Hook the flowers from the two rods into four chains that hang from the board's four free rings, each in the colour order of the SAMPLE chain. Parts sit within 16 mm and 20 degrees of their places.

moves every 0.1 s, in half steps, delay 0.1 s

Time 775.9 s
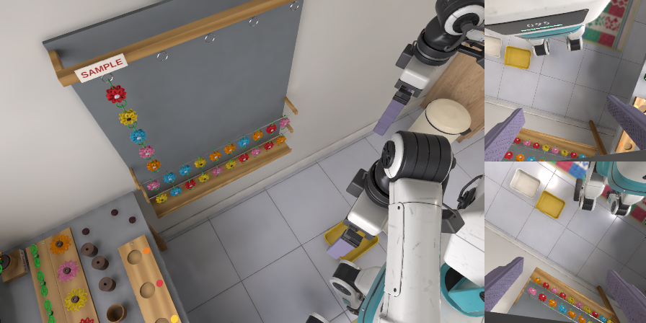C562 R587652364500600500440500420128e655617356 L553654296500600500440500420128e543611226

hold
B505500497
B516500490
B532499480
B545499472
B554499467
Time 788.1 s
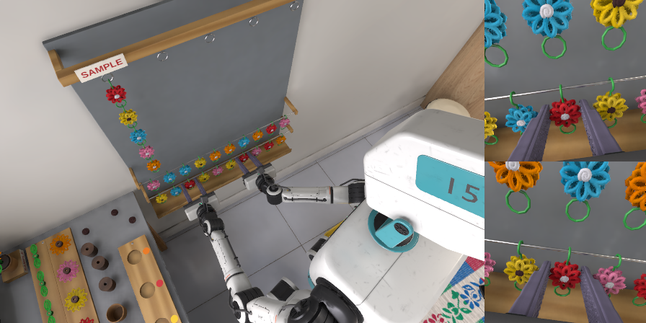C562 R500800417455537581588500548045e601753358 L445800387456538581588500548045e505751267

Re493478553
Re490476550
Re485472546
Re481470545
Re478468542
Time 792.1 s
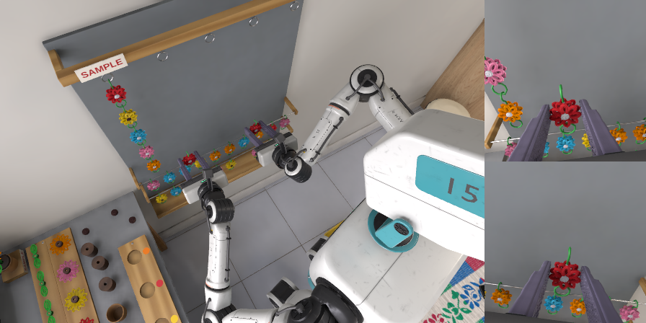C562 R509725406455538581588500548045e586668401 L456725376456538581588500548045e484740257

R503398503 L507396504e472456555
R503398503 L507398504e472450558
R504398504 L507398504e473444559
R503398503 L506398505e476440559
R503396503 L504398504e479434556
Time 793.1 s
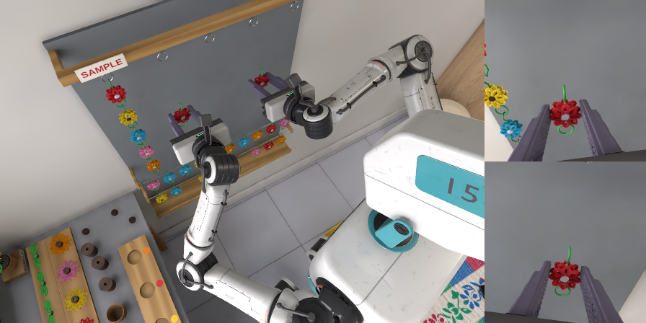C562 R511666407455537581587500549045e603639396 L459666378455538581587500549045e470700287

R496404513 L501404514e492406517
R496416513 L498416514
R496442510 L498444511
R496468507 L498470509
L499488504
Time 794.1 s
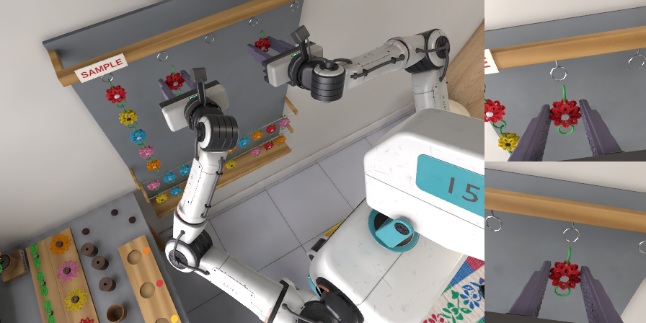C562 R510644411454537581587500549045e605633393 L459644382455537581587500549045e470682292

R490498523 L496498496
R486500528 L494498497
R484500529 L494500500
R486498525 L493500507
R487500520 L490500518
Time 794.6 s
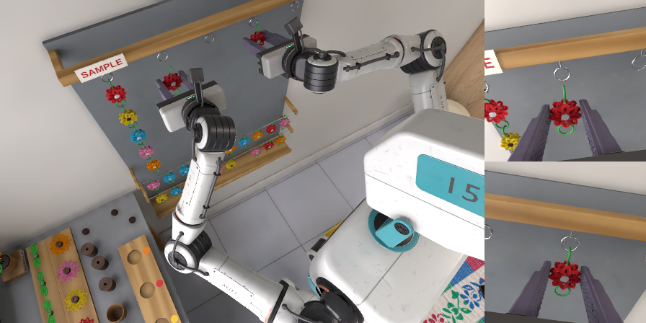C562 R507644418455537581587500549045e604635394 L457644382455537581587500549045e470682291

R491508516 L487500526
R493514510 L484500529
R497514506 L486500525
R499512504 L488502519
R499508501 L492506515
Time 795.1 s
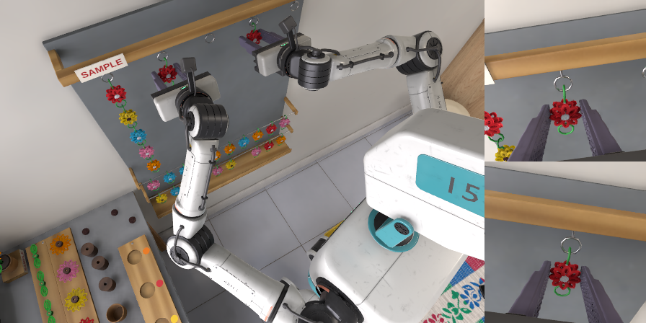C562 R505646420454537581587500549045e603637395 L454644389455538581587500549045e471681294

R500504500 L495510512
L496514507
L497514503
L499510501
hold
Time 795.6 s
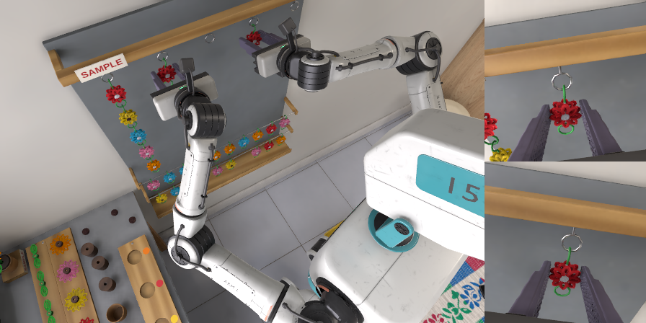C562 R505647420454537581587500549045e603637395 L453647390455537581587500549045e471683294

hold
R500500500500500500507 L500500500500500500507
hold
hold
hold
hold
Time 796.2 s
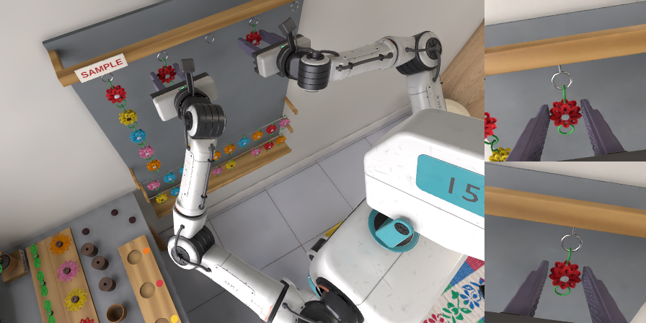C562 R505647420454537581587500549052e603637395 L453647390455537581587500549052e471683294

hold
L501500499
R503500494 L503500494
R507500490 L505500488
R512498481 L510500480
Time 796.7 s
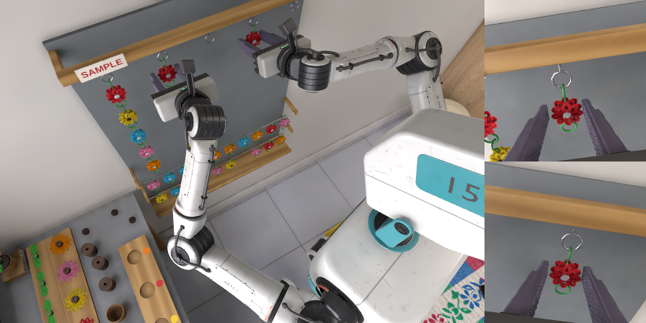C562 R506647420454537581587500549052e603637395 L453647390455537581587500549052e471683293

R517502472 L517502472
R519516464e508492494 L521516465
R523536459 L521538462
R522566466 L518568468e493562475
R522592479 L514592478
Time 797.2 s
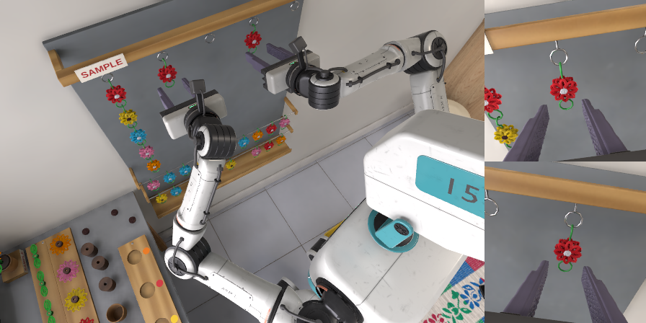C562 R511652411454537581587500549052e605636394 L458652381455537581587500549052e469688289

R521606495 L509604490
R523606505 L508604497
R523604510 L507604501
R522604512 L507606504e515570465
R522606512 L506606503e519570464
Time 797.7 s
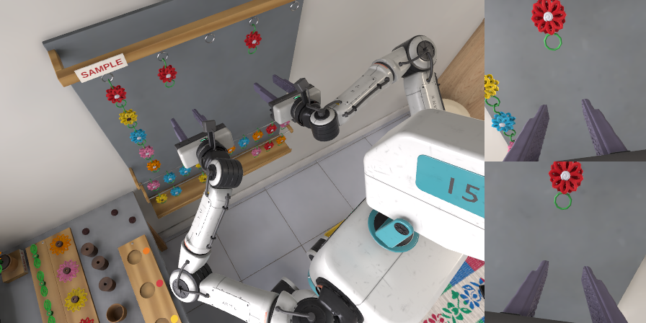C562 R517681410454537581587500549052e606646401 L460680379455537581587500549052e468708279

R522606512 L506604503e519564458
R522604512 L506604503e520558456
R520602510e495544514 L507604504e525554458
R522604512e494546513 L506604503e526550459
R522604512 L506604503e528546460
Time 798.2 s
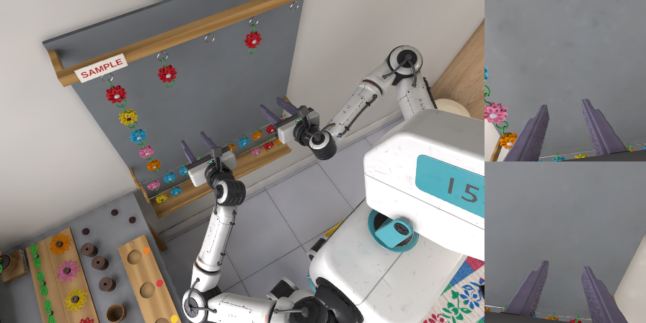C562 R523712414454537581587500549052e606661407 L462712380455537581587500549052e476729265

R522604512499500499500 L506606503e529544462
R522604512 L506604503e531540466
R520604513 L506604503499500501500e532536470
R520604513 L504604504e534534474
R519604515 L505604507e536532478
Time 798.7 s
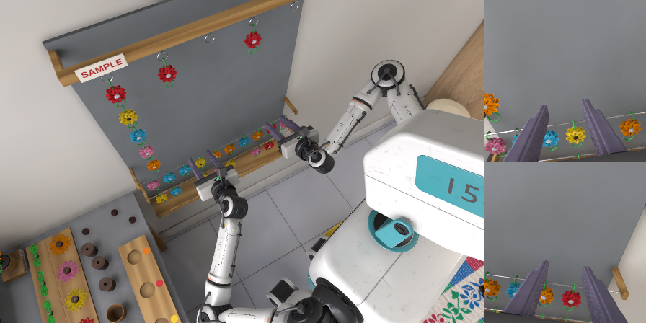C562 R529741417454537581587500549052e604677410 L464741381455537581587501549052e484740256

R516602518e513582504 L502602510e536530487
R514598521e531598501 L502598513
R514590521e532586497 L501590514
R509566517e528560496 L498566511
R505538512e517534496 L496540507
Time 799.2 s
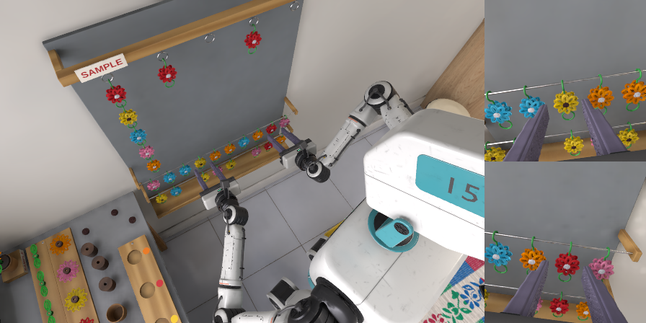C562 R533765422455537581587500549052e610698409 L464765384455537581587501549052e493746255

R500518506 L499518504
hold
hold
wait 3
R500498500
hold
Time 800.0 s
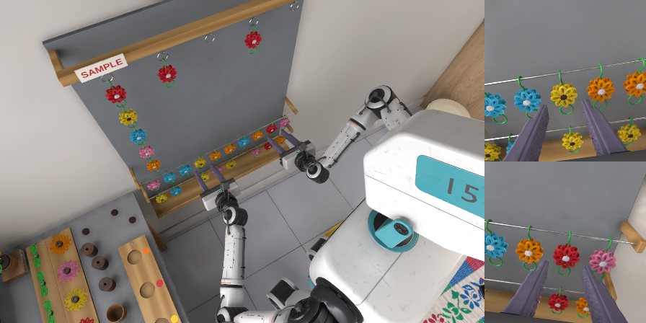C562 R533768423455537581587500549052e610700409 L464767385455537581587501549052e494747255

hold
hold
R493500510 L495500509
R488500519 L490500518
R486500525 L487500523
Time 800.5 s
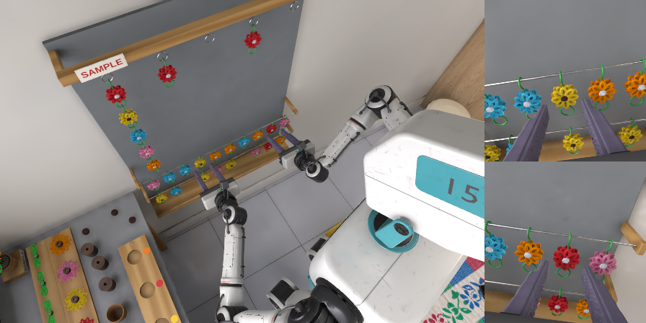C562 R531767425455537581587500549052e610699409 L463767387454537581587501549052e493747257

R486500528 L486502528
R484500529 L484500529
R486502528 L484500526
R490500520 L490500520
R492498512 L494498513
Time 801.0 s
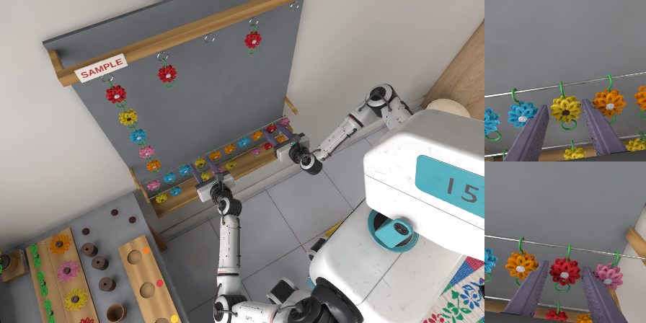C562 R528768432455538581587500549052e610698410 L459767394455537581587501549052e492745264

hold
R499500501
L500500500
hold
R500500500500500500491 L500500500500500500491
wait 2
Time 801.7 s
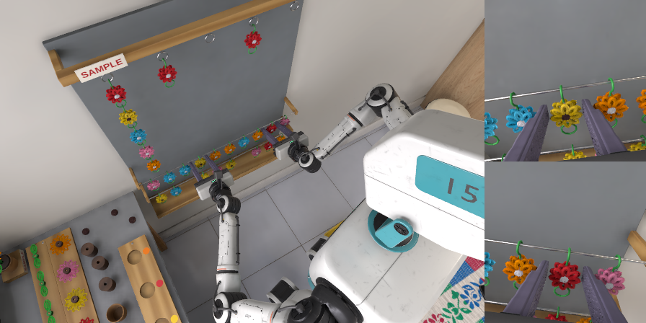C562 R527767433455537581587500549052e610698410 L458767394455537581587501549052e492745264

hold
hold
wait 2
R500494500 L500494500
R501488499 L500490500
R501486496 L503486497
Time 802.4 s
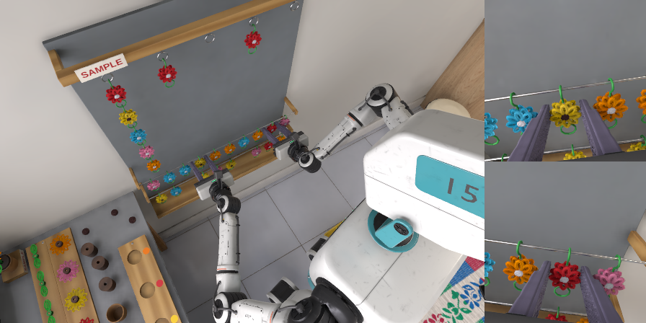C562 R527767433455538581587500549045e610698410 L458767394455537581587501549045e492745264

R505486491 L505486491
R510490482 L509490481
R516492474 L516492474
R519482464 L521484465
R525464458e503484503 L522470458
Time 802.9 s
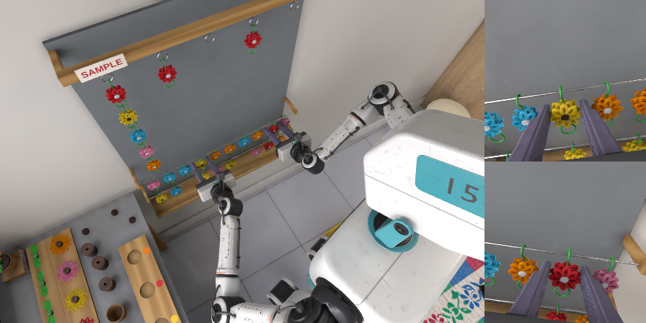C562 R530763428455538581587500549045e612697410 L461764390455538581587501549045e491745259

R522434463 L518444462
R516408474 L514426472e482486487
R509396487 L506416484e479482500
R507396495 L501416490e474478511
R506396500 L494414495e471474517
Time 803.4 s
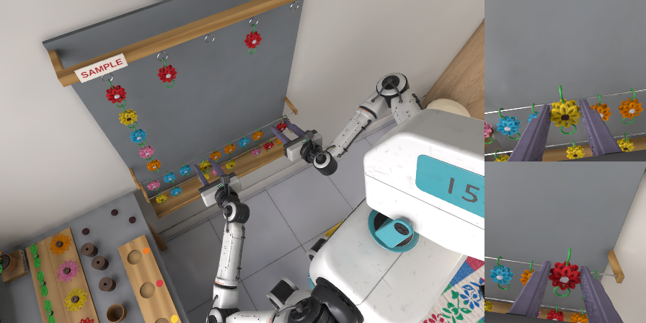C562 R534744421454538581587500549045e616687412 L465748382455537581587501549045e487742255

R504396501 L494416497
R503396503 L496414499
R503398503 L494414497
R503396503 L494416497
R504396504e521448489 L494416497
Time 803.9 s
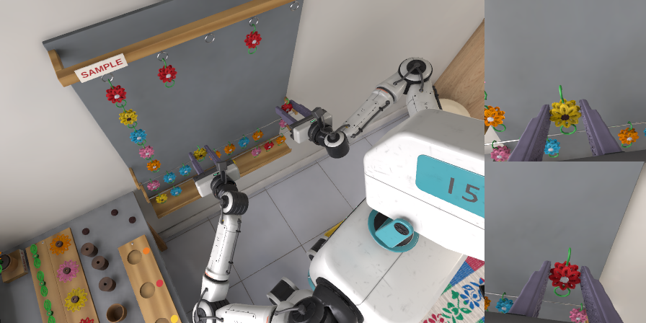C562 R536713421454538581587500549045e625670412 L464722381455537581587501549045e478732262

R503396503e519448488 L494416497
R503396503e521450486 L496416499
R504396504 L496414499
R503396503 L494414497e485456540
R503396503 L494416497e488458537
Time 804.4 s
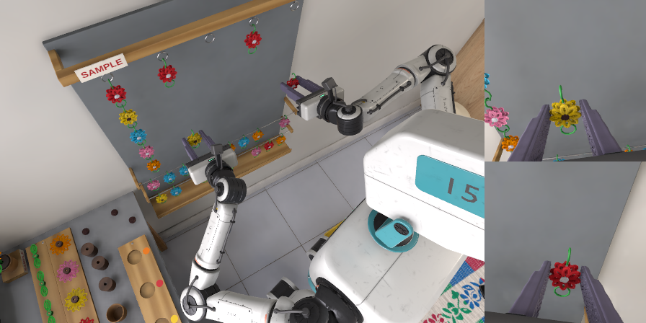C562 R537684422455538581587500549045e631657408 L462699380455537581587501549045e472720272

R503396503 L494416497501500499500e486452536
R500398506 L492416500e488446537
R499398510 L490416505e491444537
R498402514 L489420509e493442537
R498410514 L489428509e494446530
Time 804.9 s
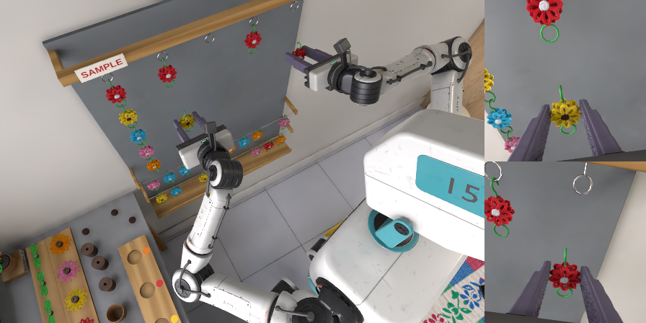C562 R537659423455538581587500549045e632649404 L460678380455538581587500549045e469709280

R496434510 L490446508e498460523
R496460507 L492466506
R497482506 L496486504
hold
hold
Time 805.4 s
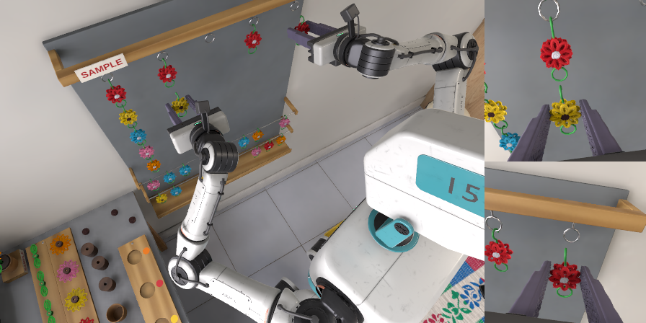C562 R536644425455538581587500549045e631643402 L458666382455538581587500549045e469700285

hold
R503498497496500510500
R504494493493500520500
R504496493494500516500
hold
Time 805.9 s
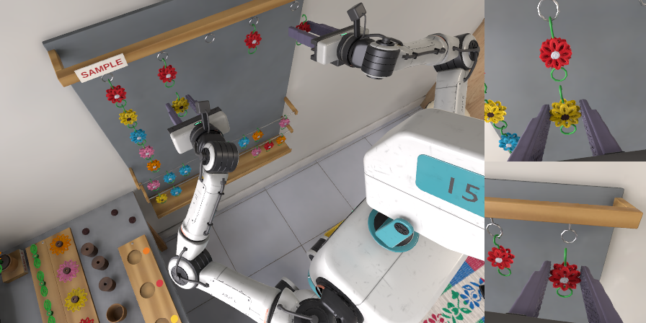C562 R537643424451536579587510549045e633645403 L459666382455537581587500549045e469700285

L499500499
hold
R499500504 L499500501
R492500515 L493500510
R486500528 L487500520
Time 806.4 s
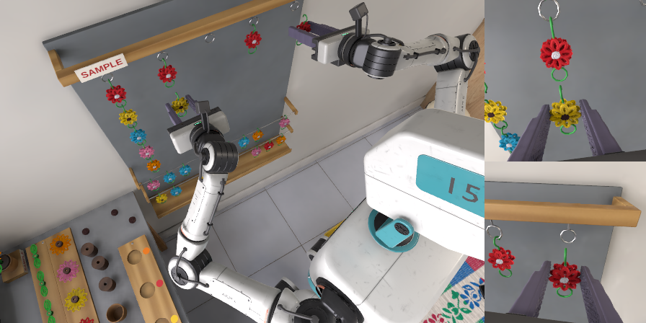C562 R536643426451536579587511549045e633645403 L458666383455537581587500549045e469700285

R482500532 L484500526
R483500531 L483500528
R486500525499500501500 L486500525
R488502522 L488502522
R491506516 L491506516
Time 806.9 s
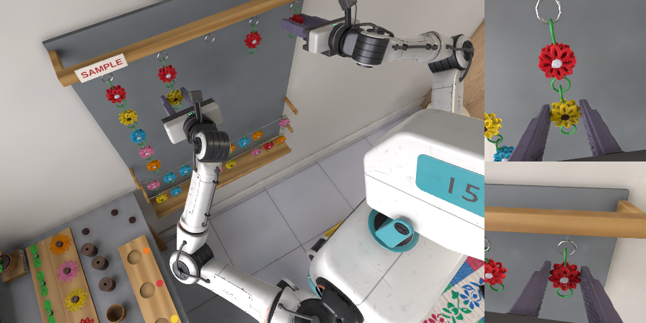C562 R532643433451537579587511549045e630647404 L454666390455538581587500549045e470698288

R493512510 L495512512
R497514506 L497516506
R499514504 L499514501
hold
L500502500
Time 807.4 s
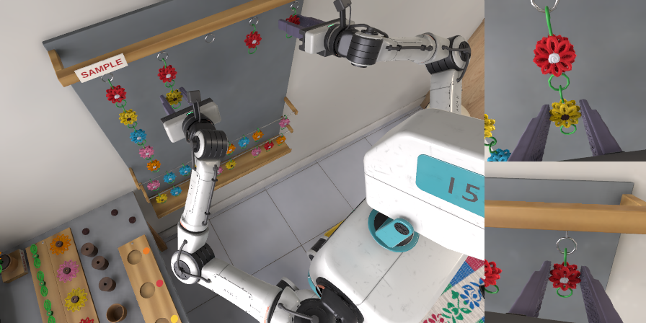C562 R531646435451537579587511549045e630649405 L453669391455537581587500549045e470700288

hold
hold
hold
R500500500500500500507 L500500500500500500507
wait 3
R501500499
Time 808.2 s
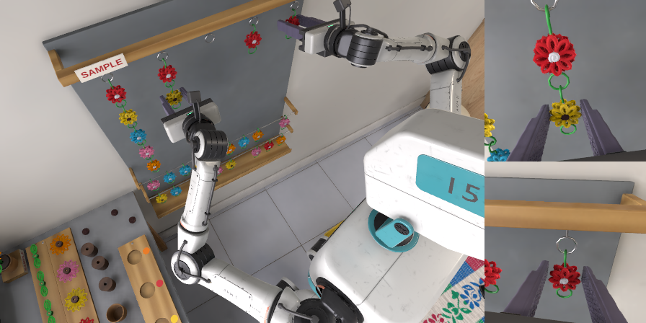C562 R531646435451536579587511549052e630649405 L453669391455537581587500549052e470700288

R503500494 L503500494
R505500488 L505500488
R510500480 L510500480
R517502472 L516502474
R521516465 L519514464e498520485
